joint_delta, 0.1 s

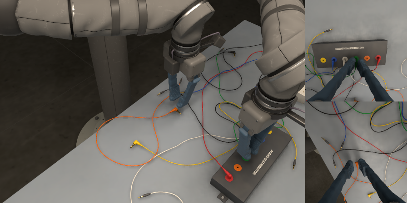R joints 85 4 -96 86 117 -102 8, 482 82 42, 0 -1 -100, 96 27 0, 14. L joints 80 16 -77 51 113 -112 84, 689 152 63, 0 0 -100, 23 -97 0, 6. Camera 923 -159 594, -62 23 -75, 36 93 0

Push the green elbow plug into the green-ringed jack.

L496499500498494506496494
